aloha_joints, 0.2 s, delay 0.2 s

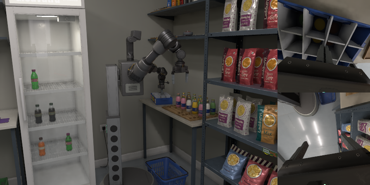R joints 148 40 -125 128 -69 37 -115, 398 -289 1203, -1 0 -100, 96 28 -1, 110. L joints 87 52 -129 31 -64 33 -103, 498 713 899, 0 0 -100, 0 -100 0, 3. Torso joints 786. Base. Camera -184 -2096 1499, 14 97 -20, 99 -15 -2
[1.522, 0.910, -2.257, 0.541, -1.109, 0.583, -1.790, 0.03, 2.588, 0.701, -2.189, 2.236, -1.200, 0.649, -2.007, 1.00, 0.786, 0.000, 0.000, 0.000]

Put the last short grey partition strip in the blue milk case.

[1.525, 0.916, -2.249, 0.552, -1.111, 0.571, -1.789, 0.39, 2.588, 0.702, -2.189, 2.236, -1.201, 0.649, -2.008, 1.00, 0.786, 0.000, 0.000, 0.000]
